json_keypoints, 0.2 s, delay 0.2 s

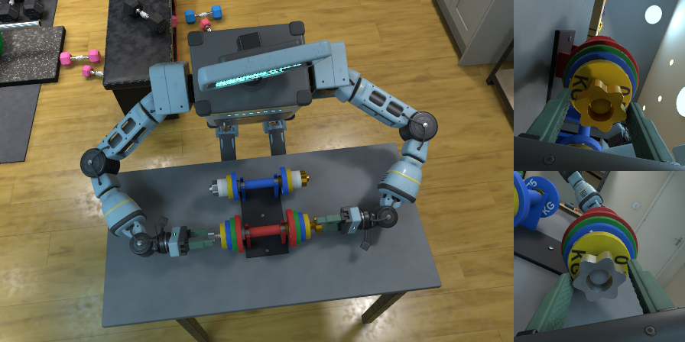R 490 -179 885, -1 100 0, 75 1 66, 61. L 489 169 884, 0 -100 -1, 2 -1 100, 61. Base. Camera 982 -53 2151, -49 3 -87, 11 99 -2
{"right": {"points": [491.3, -299.4, 885.4, 460.1, -179.7, 858.1, 520.8, -179.1, 911.5]}, "left": {"points": [489.1, 289.0, 885.2, 490.1, 168.5, 924.1, 488.4, 169.5, 843.3]}, "base": [0.0, 0.0, 0.000]}

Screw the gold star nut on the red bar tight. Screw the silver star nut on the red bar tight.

{"right": {"points": [491.7, -299.5, 884.9, 482.3, -179.6, 871.1, 498.9, -179.4, 898.2]}, "left": {"points": [488.8, 289.1, 885.6, 495.4, 168.8, 902.2, 482.8, 169.3, 865.2]}}
